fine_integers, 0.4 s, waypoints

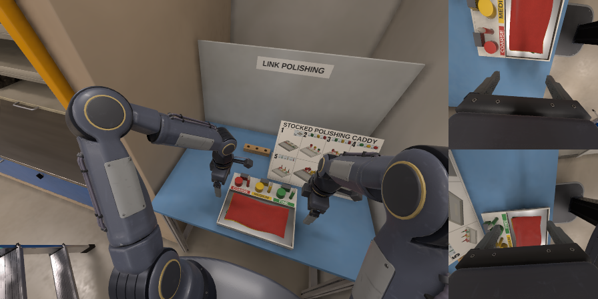R 423 -157 178, 0 1 -100, -100 0 0, 100. L 422 158 179, 0 0 -100, -100 0 0, 100. Base. Camera 48 26 785, 65 22 -73, 32 -95 0
42258,-15732,17848,-22208,22119,9,9985,42159,15778,17909,22208,-22220,52,9967,0,0,0

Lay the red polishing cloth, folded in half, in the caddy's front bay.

40902,-18344,20091,-22273,22196,-4,11000,40687,18343,20104,22221,-22227,91,10951,-16,3,0
